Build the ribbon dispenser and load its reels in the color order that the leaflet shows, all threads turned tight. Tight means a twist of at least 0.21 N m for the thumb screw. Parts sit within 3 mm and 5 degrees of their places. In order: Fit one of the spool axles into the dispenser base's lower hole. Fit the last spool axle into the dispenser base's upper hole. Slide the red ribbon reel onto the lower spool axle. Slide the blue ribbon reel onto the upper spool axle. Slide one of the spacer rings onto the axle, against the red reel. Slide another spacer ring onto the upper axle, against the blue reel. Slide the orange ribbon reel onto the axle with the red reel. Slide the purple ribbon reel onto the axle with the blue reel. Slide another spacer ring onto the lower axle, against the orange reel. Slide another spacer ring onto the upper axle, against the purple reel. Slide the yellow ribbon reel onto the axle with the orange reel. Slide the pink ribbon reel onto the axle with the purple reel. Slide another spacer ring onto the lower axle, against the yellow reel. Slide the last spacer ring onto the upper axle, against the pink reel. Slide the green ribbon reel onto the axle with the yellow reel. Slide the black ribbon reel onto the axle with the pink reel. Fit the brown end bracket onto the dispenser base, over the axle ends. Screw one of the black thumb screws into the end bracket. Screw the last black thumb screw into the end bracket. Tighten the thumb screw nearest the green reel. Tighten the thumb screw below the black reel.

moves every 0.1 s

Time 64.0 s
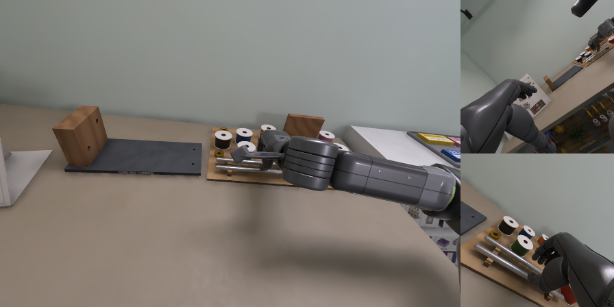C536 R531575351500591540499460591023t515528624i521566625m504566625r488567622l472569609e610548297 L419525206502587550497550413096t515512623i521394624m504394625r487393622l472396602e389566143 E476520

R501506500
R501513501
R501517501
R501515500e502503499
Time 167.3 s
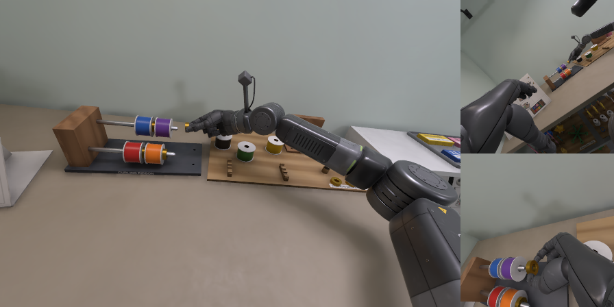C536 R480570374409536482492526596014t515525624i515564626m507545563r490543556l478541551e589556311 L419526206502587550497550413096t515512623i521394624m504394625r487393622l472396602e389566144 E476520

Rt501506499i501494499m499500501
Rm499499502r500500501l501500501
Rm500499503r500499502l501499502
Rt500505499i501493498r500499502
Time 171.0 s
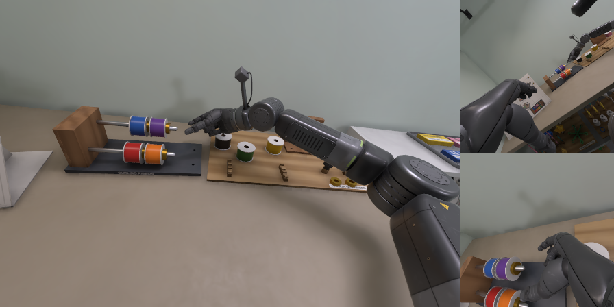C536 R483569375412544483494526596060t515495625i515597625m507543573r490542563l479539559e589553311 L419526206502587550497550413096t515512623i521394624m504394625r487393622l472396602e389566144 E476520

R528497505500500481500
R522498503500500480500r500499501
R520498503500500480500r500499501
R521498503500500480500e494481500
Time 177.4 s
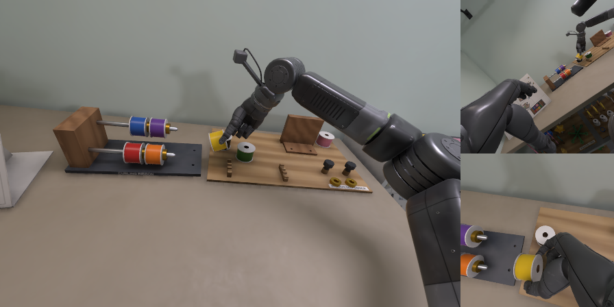C536 R505570365446576464505546589034t515512624i515576626m507545563r490543556l478542551e589541310 L419526206502587550497550413096t515512623i521394624m504394625r487393622l472396602e389567144 E476520

R482515489497502520500
R480517488497502518500
R478517487497501516500
R479516487498500511500
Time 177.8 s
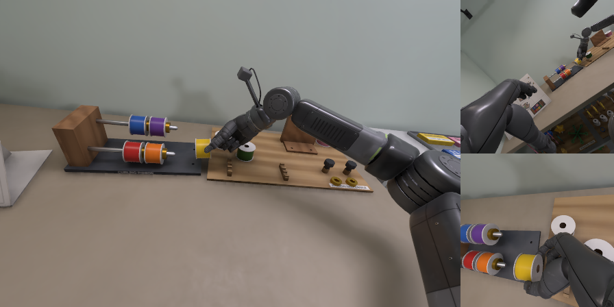C536 R494577359427557463494550587034t515512624i515576626m507545563r490543556l478542551e594548308 L419525205502587550497550413096t515512623i521394624m504394625r487393622l472396602e388566144 E476520

R482514489499500507500
R488507494
R496502497
hold
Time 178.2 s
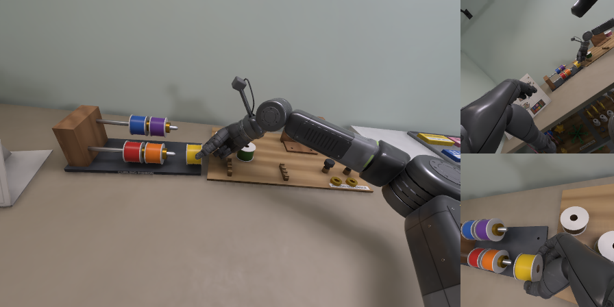C536 R490579357424554462492550586034t515512624i515576626m507545563r490543556l478542551e593551309 L419525205502587550497550413096t515512623i521394624m504394625r487393622l472396602e389566144 E476520

hold
hold
R493501500
R485503500
R482503500
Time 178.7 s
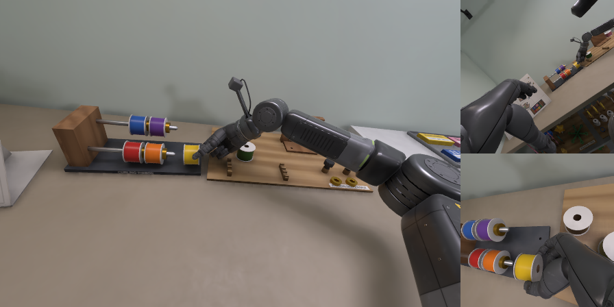C536 R487580357425554462492550586034t515512624i515576626m507545563r490543556l478542551e591551310 L419525206502587550497550413096t515512623i521394624m504394625r487393622l472396602e388566144 E476520

R485501499
R487500498
R489499498e491496503
R487499498e489495504
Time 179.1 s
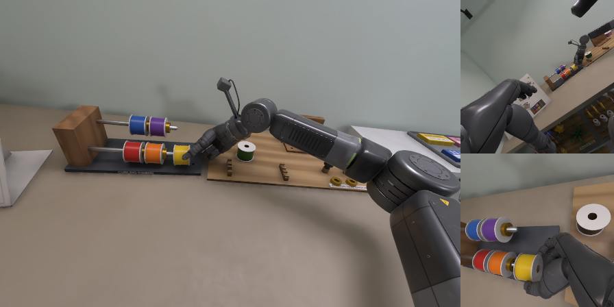C536 R481581357425554462492550586034t515512624i515576626m507545563r490543556l478542551e587551312 L419526206502587550497550413096t515512623i521394624m504394625r487393622l472396602e389566144 E476520

R483498498
R479500498
R477498497
R479498497
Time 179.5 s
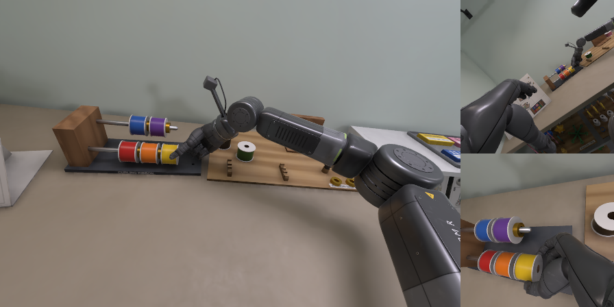C536 R473581357425554462492550586034t515512624i515576626m507545563r490543556l478542551e580550314 L419526206502587550497550413096t515512623i521394624m504394625r487393622l472396602e389566144 E476520

R483498497
R491498499
R497499499
hold
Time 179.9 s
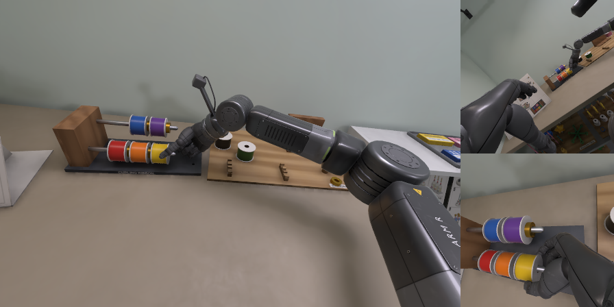C536 R468581356425554462492550586034t515512624i515576626m507545563r490543556l478542551e576550315 L419526206502587550497550413096t515512623i521394624m504394625r487393622l472396602e389566144 E476520

hold
hold
Rt499509499i501491498
Rt500503500i501497500
Rt500499500i500501500
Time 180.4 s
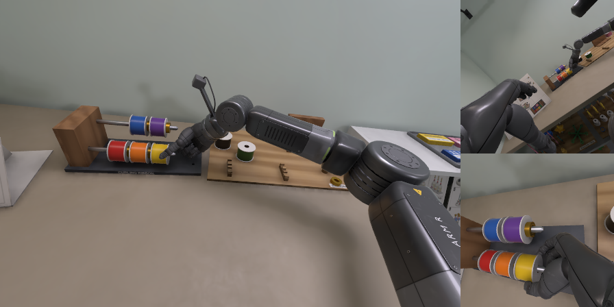C536 R468581356425554462492550586034t515511624i515577625m507545563r490543556l478542551e576550315 L419526206502587550497550413096t515512623i521394624m504394625r487393622l472396602e389566144 E476520

Ri500501500
Rt500498500i499502500
R502498500t500498500i500502500
R505495502t500495500i500507500m500500502r500499501l500499501
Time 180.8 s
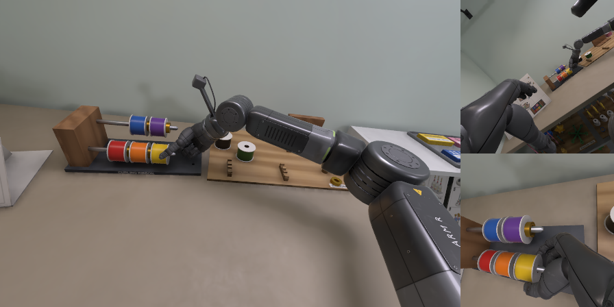C536 R468581356425554462492550586037t515509624i514579626m507545563r490543556l478542551e576550315 L419526206502587550497550413096t515512623i521394624m504394625r487393622l472396602e389566144 E476520

R509491505t500490500i500512500m500499506r500499502l500500503
R515485508t500486500i500516500r500498506l500499504
R521480511i500513500m500500506r500499504l501498506
R528472514501501499500t500496500m500500506r500499506e511488496
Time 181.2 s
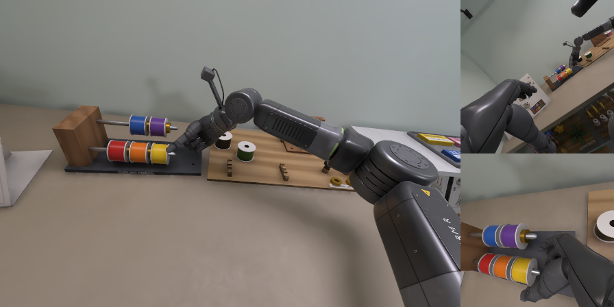C536 R473576359425554462492550586060t515495625i514597626m507544569r490541561l478541555e579549314 L419526206502587550497550413096t515512623i521394624m504394625r487393622l472396602e389566144 E476520

R533466515501502498500r500499505l500500502e512484495
R535460514501502496500l500500502e511481494
R538460514502503494500r500500502e509480494
R542463515503505492500l501499502e510480493
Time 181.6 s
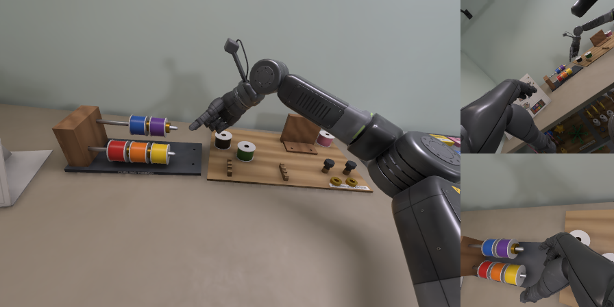C536 R485563365426557465497549587061t514495625i515599626m507544573r490540565l478540559e584541312 L419526205502587550497550413096t515512623i521394624m504394625r487393622l472396602e389566144 E476520

R546469515503506490500e510480492
R550478516503507488500m499500501
R552482517504507488500
R554489518504507488500
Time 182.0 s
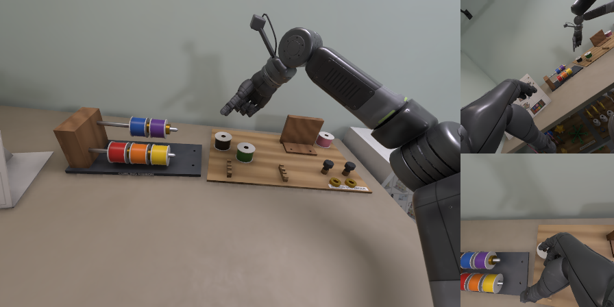C536 R507552373433571476514543589061t515495625i515599626m506544574r490540566l479539560e588535309 L419526206502587550497550413096t515512623i521394624m504394625r487393622l472396602e389567144 E476520

R554491518503506488500
R554493518503507488500e510492494
R553495517504507488500e509492493
R553496517504507488500e508494494
